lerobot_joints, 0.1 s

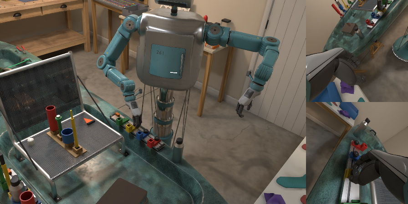R joints 10 33 -45 110 21 -55 12, 359 -108 32, 1 0 -100, 78 62 0, 23, tips 16 28 125, 24 65 125, 7 67 126. L joints 54 88 -58 104 96 -68 -26, 363 460 247, -24 20 -95, -73 61 31, 40, tips 15 -19 124, 24 -74 125, 6 -74 126. Torso joints 468. Base. Camera 1637 217 1066, -82 -15 -55, -22 97 6
{"right_j1.pos": 10.5, "right_j2.pos": 32.5, "right_j3.pos": -45.3, "right_j4.pos": 110.2, "right_j5.pos": 21.2, "right_j6.pos": -55.2, "right_j7.pos": 12.3, "right_grip.pos": 24, "right_thumb_x.pos": 16.2, "right_thumb_y.pos": 27.5, "right_thumb_z.pos": 124.6, "right_index_x.pos": 24.0, "right_index_y.pos": 64.9, "right_index_z.pos": 125.2, "right_middle_x.pos": 6.6, "right_middle_y.pos": 67.0, "right_middle_z.pos": 126.0, "left_j1.pos": 54.1, "left_j2.pos": 88.0, "left_j3.pos": -57.8, "left_j4.pos": 103.7, "left_j5.pos": 95.7, "left_j6.pos": -67.7, "left_j7.pos": -26.4, "left_grip.pos": 41, "left_thumb_x.pos": 15.4, "left_thumb_y.pos": -19.2, "left_thumb_z.pos": 124.4, "left_index_x.pos": 23.5, "left_index_y.pos": -74.2, "left_index_z.pos": 125.4, "left_middle_x.pos": 6.0, "left_middle_y.pos": -73.8, "left_middle_z.pos": 125.6, "t1.pos": 467.7, "forward.pos": 0.0, "left.pos": 0.0, "turn_left.pos": 0.0}

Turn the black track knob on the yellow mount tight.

{"right_j1.pos": 24.0, "right_j2.pos": 38.8, "right_j3.pos": -56.2, "right_j4.pos": 103.4, "right_j5.pos": 49.8, "right_j6.pos": -48.4, "right_j7.pos": -17.6, "right_grip.pos": 29, "right_thumb_x.pos": 16.2, "right_thumb_y.pos": 25.0, "right_thumb_z.pos": 124.6, "right_index_x.pos": 24.0, "right_index_y.pos": 67.4, "right_index_z.pos": 125.2, "right_middle_x.pos": 6.6, "right_middle_y.pos": 69.6, "right_middle_z.pos": 126.0, "left_j1.pos": 54.0, "left_j2.pos": 88.2, "left_j3.pos": -57.9, "left_j4.pos": 103.7, "left_j5.pos": 95.9, "left_j6.pos": -67.5, "left_j7.pos": -26.6, "left_grip.pos": 41, "left_thumb_x.pos": 15.5, "left_thumb_y.pos": -19.8, "left_thumb_z.pos": 124.0, "left_index_x.pos": 23.6, "left_index_y.pos": -74.2, "left_index_z.pos": 125.4, "left_middle_x.pos": 6.0, "left_middle_y.pos": -73.2, "left_middle_z.pos": 125.1, "t1.pos": 467.7, "forward.pos": -0.1, "left.pos": -0.1, "turn_left.pos": 0.0}
